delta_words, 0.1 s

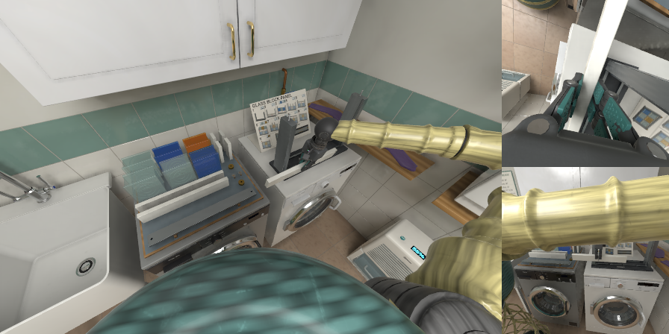R 257 591 545, -9 98 15, -48 -18 86, 20. Base. Head -8 48. Camera 1591, 0 75 67, 100 0 0

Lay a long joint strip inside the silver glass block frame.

R right 3 down 1 away 3 tipaway 1 close 10 B500500500 E500500
